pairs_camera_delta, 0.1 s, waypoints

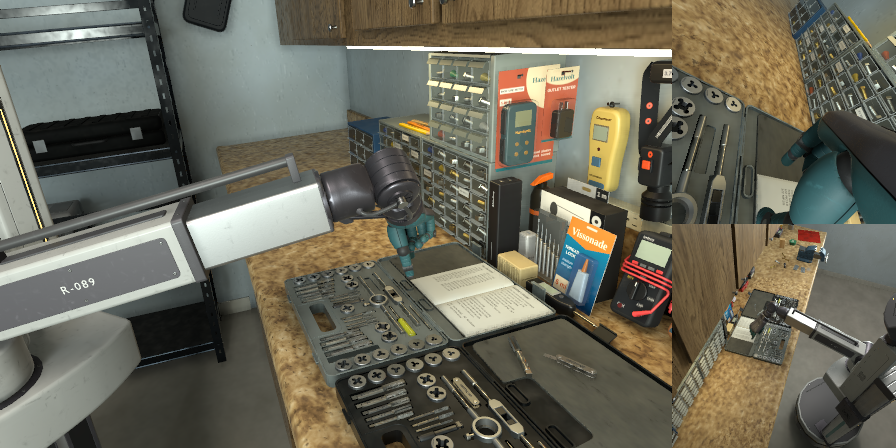R 133 67 865, 24 89 39, 17 -44 88, 27, tips 15 16 122, 15 80 123, 6 35 83, -9 31 77, -18 32 69. Camera 470, -9 -92 -37

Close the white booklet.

position x=+11 y=+5 z=+11 rotation rx=+0.4 ry=-0.4 rz=-0.3 grip=-1 thumb thumb_x=+0 thumb_y=+0 thumb_z=+0 index index_x=+0 index_y=+0 index_z=+0 middle middle_x=+0 middle_y=+1 middle_z=+3 ring ring_x=-1 ring_y=+0 ring_z=+1 little little_x=+0 little_y=+0 little_z=+2
